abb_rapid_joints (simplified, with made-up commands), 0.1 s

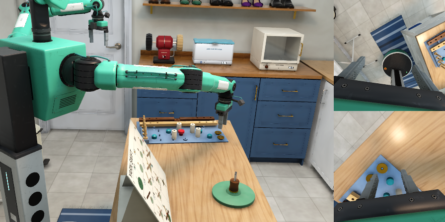R joints 86 50 -106 56 -81 73 -93, 685 -525 103, -1 0 -100, -99 -14 1, 53. L joints 121 44 -103 96 -67 97 -129, 569 252 432, 0 0 -100, 0 -100 0, 110. Torso joints 731. Base. Camera -814 -1265 818, 75 55 -37, 60 -80 4
T_ROB_R: MoveAbsJ [85.9,50.5,-106.2,56.5,-80.7,73.1,-93.0], v10, fine, tool0;
T_ROB_R: g_MoveTo 52.6;
T_ROB_L: MoveAbsJ [121.0,43.6,-102.8,95.9,-67.4,97.3,-128.8], v10, fine, tool0;
T_ROB_L: g_MoveTo 110.0;
Set_torso [730.7];
Set_base [0.0,0.0,0.0];

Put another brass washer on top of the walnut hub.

T_ROB_R: MoveAbsJ [84.3,46.8,-105.6,52.1,-80.4,72.2,-93.4], v200, fine, tool0;
T_ROB_L: MoveAbsJ [121.0,43.5,-102.8,96.1,-67.4,97.3,-128.6], v20, fine, tool0;
